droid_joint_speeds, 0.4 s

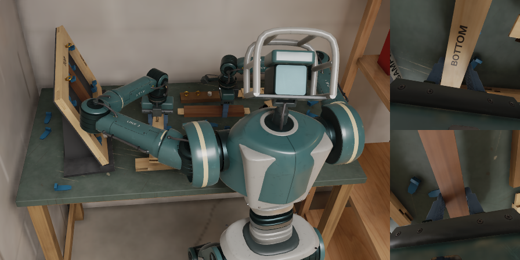R joints 96 13 -102 84 -83 80 -11, 478 -7 71, 0 1 -100, 98 -17 0, 41. L joints 99 56 -105 108 -87 82 37, 440 260 73, -1 0 -100, -23 -97 0, 42. Torso joints 383. Base. Camera -754 452 1149, 71 -20 -67, -24 -97 4

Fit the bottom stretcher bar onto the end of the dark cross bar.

[-0.08, -0.31, 0.08, -0.34, -0.01, 0.07, -1.32, 0.71, 0.00, 0.00, 0.00, 0.00, 0.00, 0.00, 0.00, 0.71, 0.000, 0.000, 0.000, 0.000]
